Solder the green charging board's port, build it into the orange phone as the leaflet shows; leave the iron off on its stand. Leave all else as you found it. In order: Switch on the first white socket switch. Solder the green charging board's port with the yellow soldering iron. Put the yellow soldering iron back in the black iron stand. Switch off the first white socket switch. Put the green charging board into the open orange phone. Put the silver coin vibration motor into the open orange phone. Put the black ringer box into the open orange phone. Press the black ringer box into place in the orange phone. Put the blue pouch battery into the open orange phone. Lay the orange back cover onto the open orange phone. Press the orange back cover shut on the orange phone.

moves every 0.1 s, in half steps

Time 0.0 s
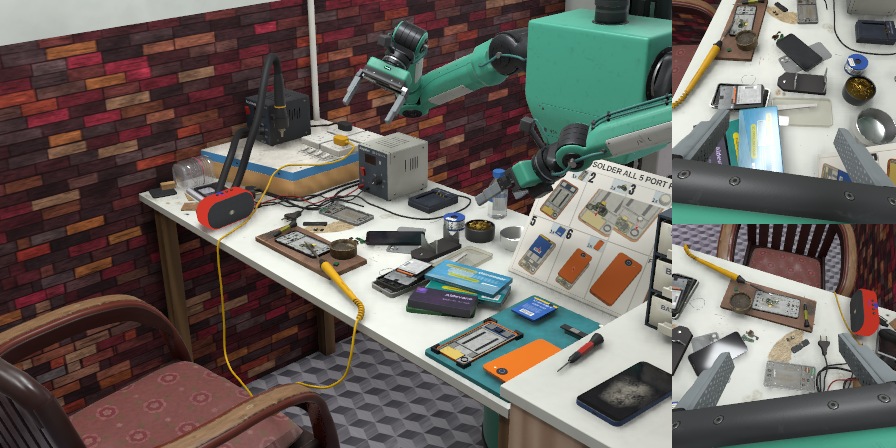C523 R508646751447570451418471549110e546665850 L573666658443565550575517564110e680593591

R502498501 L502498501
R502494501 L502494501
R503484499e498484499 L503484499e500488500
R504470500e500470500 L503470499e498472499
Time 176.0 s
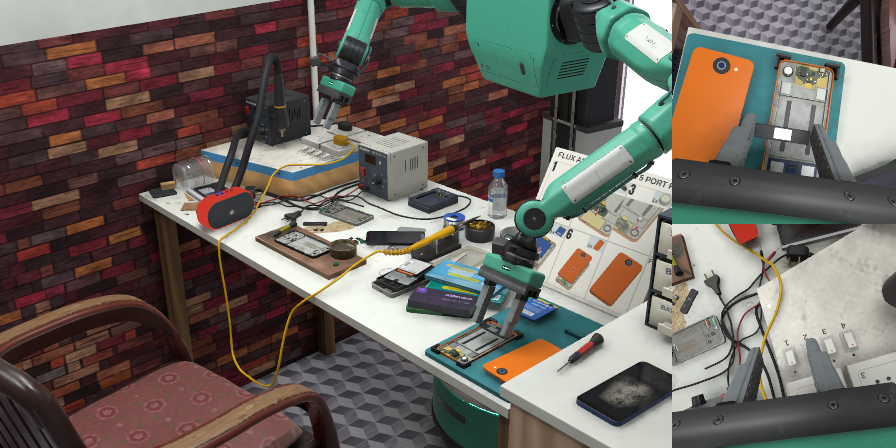C523 R479672814457586474449500586045e527598913 L558705590461587469437500577057e655604621

L450508494
L480514498
L496510500
hold
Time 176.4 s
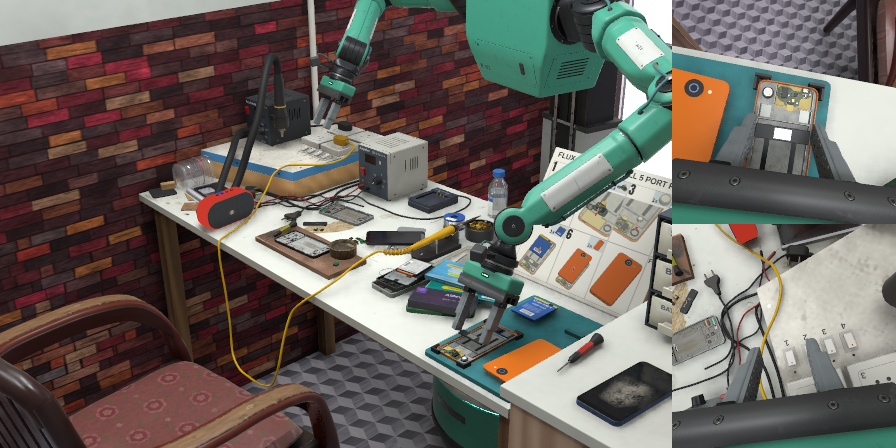C523 R479672814457586474449500586045e527598913 L551707589461587469437500577057e648608621

hold
hold
L491500492
L479504485
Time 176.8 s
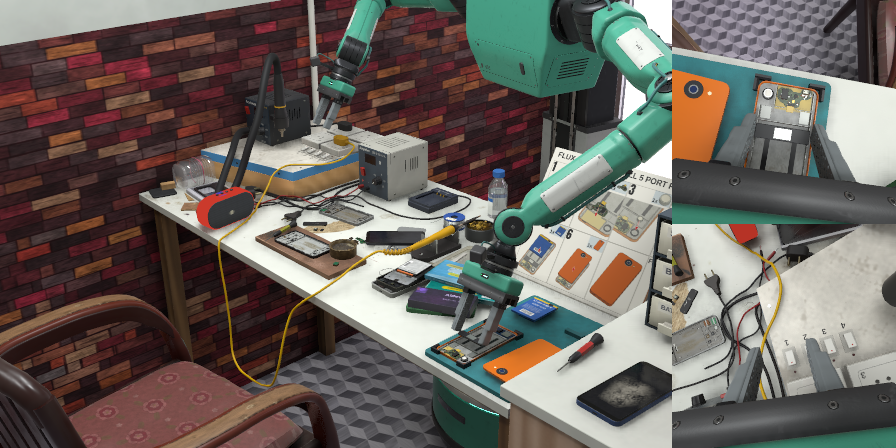C523 R479672814457586474449500586045e527598913 L550707589461587469437500577057e647608621

L478508487
L485508489
L494508494
L500508500
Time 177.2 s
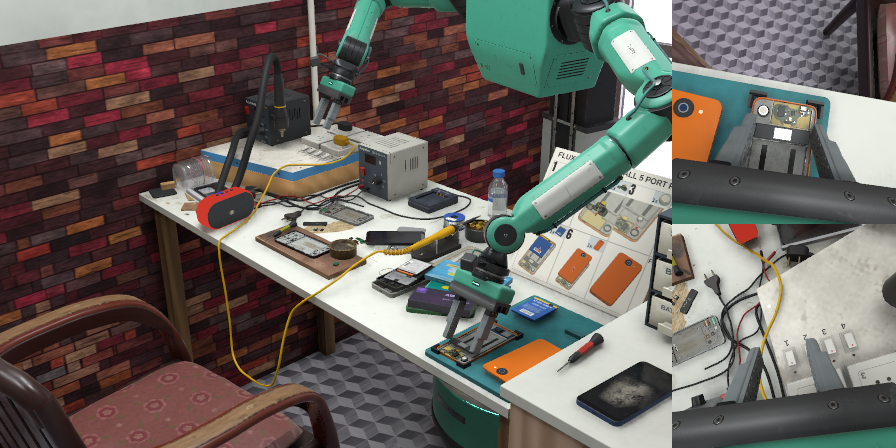C523 R478673813457586474449500586045e527598913 L546710586461587469437500577057e643610621

hold
hold
hold
L500498500498500499507
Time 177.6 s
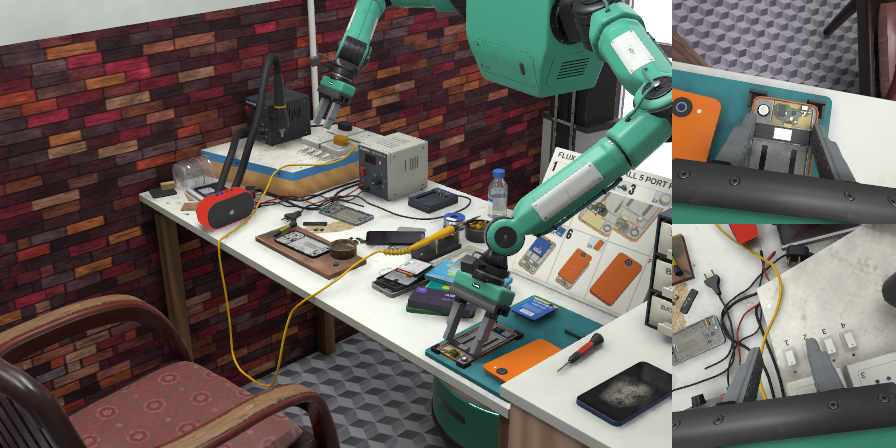C523 R479672814457586474449500586045e527598913 L546710586461587469437500577057e643610621

hold
L502498501
hold
hold
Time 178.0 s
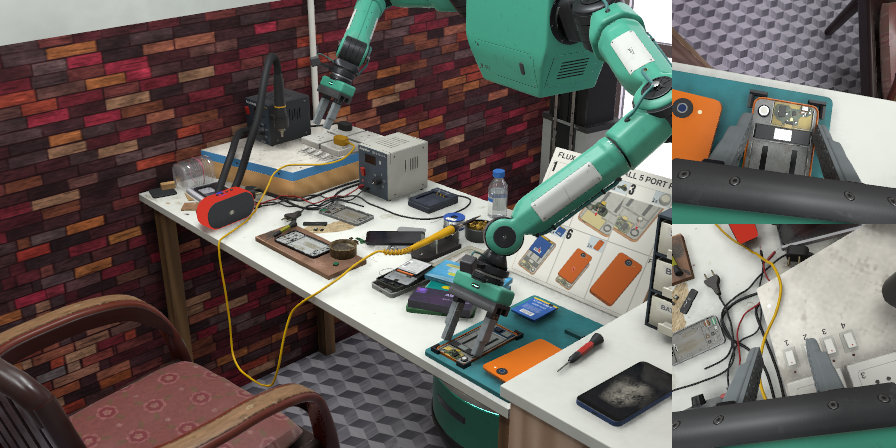C523 R479672814457586474449500586045e527598913 L546710586462587468437501577064e642611621

hold
L502492501e492490498
L502486501500500500478e497490498
L500488500
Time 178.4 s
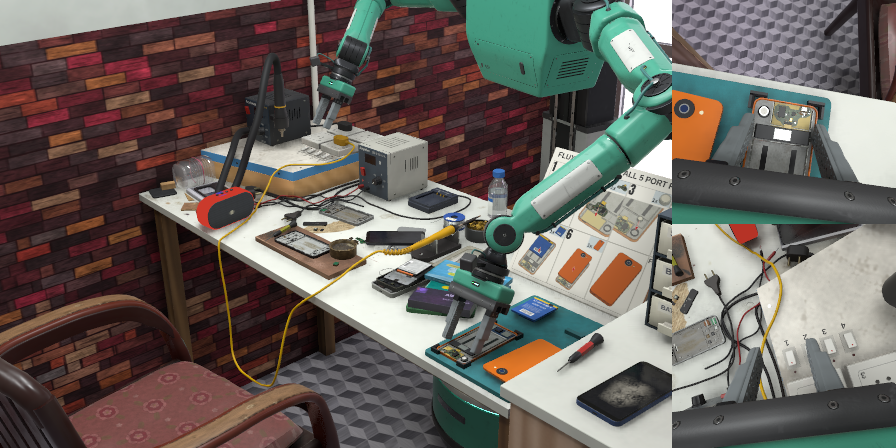C523 R479672814457586474449500586045e527598913 L546709586462587468437500577050e642609621

hold
hold
L500498500500500500479
hold
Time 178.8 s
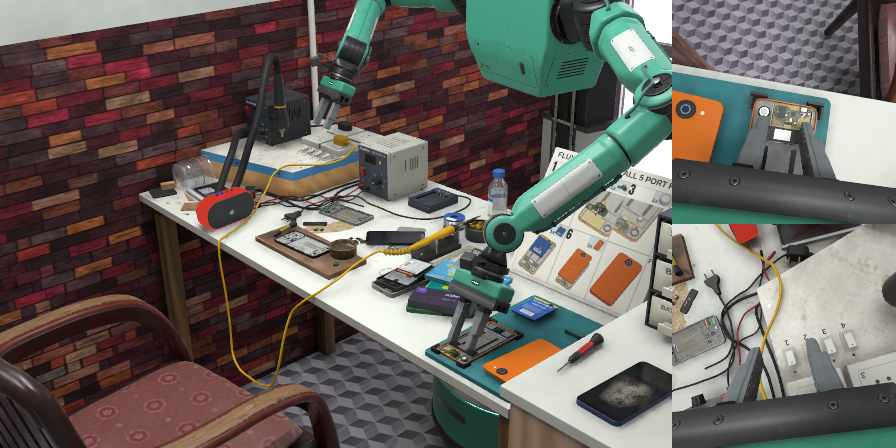C523 R479673814457586474449500586045e527598913 L546709586462587468437501577022e642609621

hold
hold
L502498501500500500479
hold
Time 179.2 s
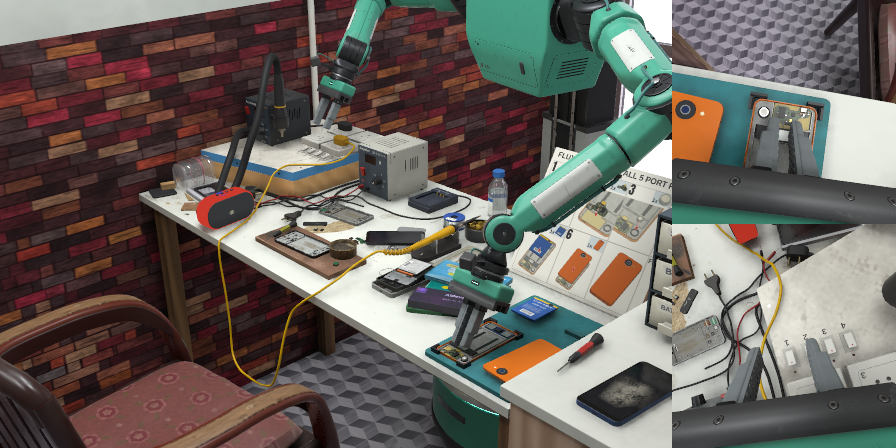C523 R479672814457586474449500586045e527598913 L546709586462587468437501577000e642609621

L500498500
hold
hold
hold
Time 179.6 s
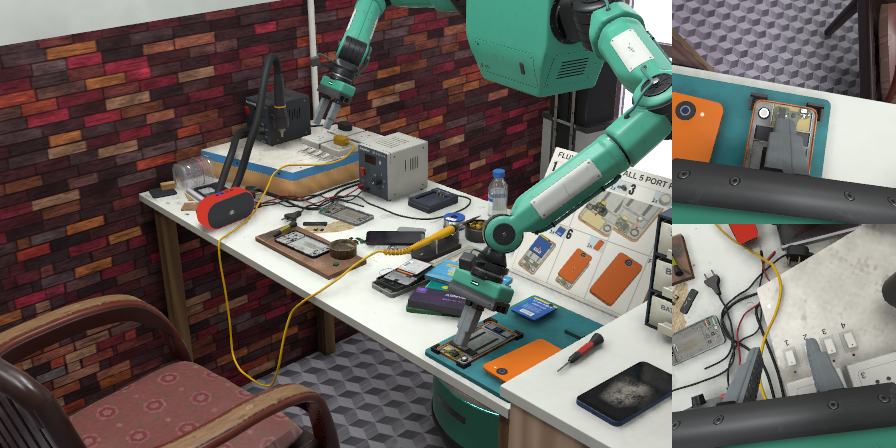C523 R479672814457586474449500586045e527598913 L546709585462587468437501577000e642609621

hold
L501504503
L501508503
L502508501
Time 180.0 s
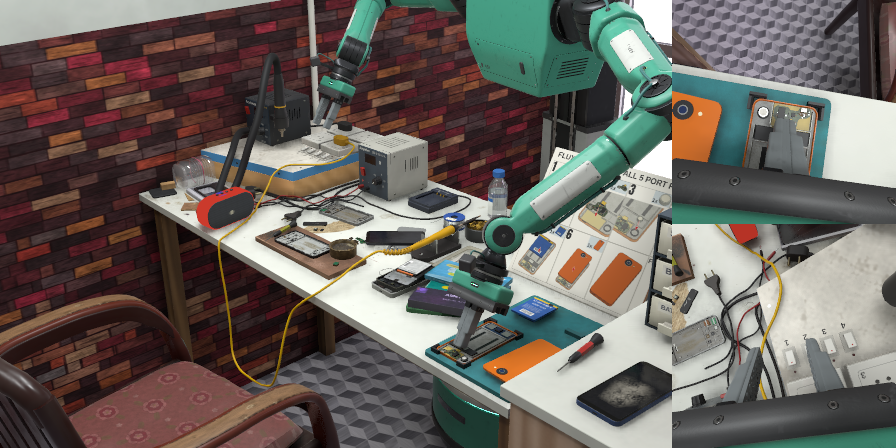C523 R479672814457586474449500586045e527598913 L546710586462587468437501577000e642610621

L502508501
hold
hold
hold
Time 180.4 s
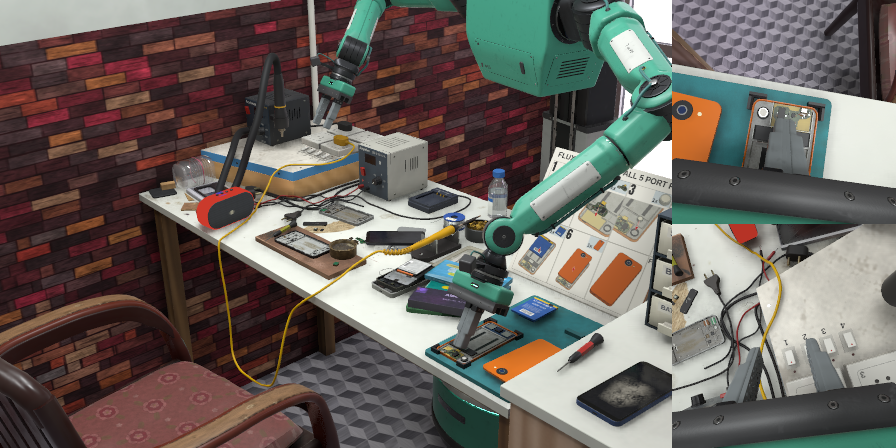C523 R479673814457586474449500586045e527598913 L546710586462587468437501577000e641610621

L502514501
L502518501
L503524502
L503528502
